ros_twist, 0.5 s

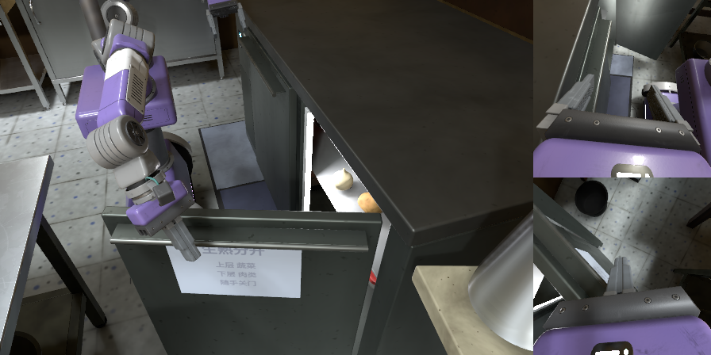R 133 -863 792, 31 -44 -84, -82 -58 0, 0. L 387 10 854, 3 -77 -63, -100 3 -8, 94. Camera 169 -1304 1321, 18 73 -65, 96 -27 -4

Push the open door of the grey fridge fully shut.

right_twist: {linear: {x: -0.002, y: -0.002, z: -0.097}, angular: {x: 0.00, y: 0.00, z: 0.00}}
right_gripper: {position: 0.000}
left_twist: {linear: {x: 0.000, y: 0.000, z: 0.000}, angular: {x: 0.00, y: 0.00, z: 0.00}}
left_gripper: {position: 0.094}
